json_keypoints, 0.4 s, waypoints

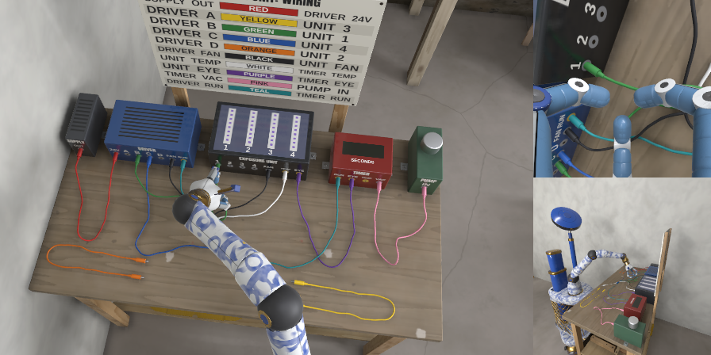R 628 306 88, 59 -9 -80, -79 14 -60, 26, tips 0 -21 133, 18 11 133, -18 11 133. Base. Camera 45 97 1478, 41 4 -91, 12 -99 0
{"arm": {"points": [556.9, 317.3, 184.7, 645.8, 302.8, 102.1, 609.3, 309.2, 74.5], "thumb": [0.0, -21.4, 132.6], "index": [17.9, 10.5, 132.7], "middle": [-18.3, 10.7, 132.6]}, "base": [0.0, 0.0, 0.000]}

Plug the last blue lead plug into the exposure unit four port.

{"arm": {"points": [552.2, 317.4, 192.9, 604.3, 282.7, 87.9, 567.6, 307.4, 72.0], "thumb": [0.0, -21.3, 132.7], "index": [17.9, 10.4, 132.7], "middle": [-18.3, 10.6, 132.6]}, "base": [-0.1, 0.0, 0.000]}
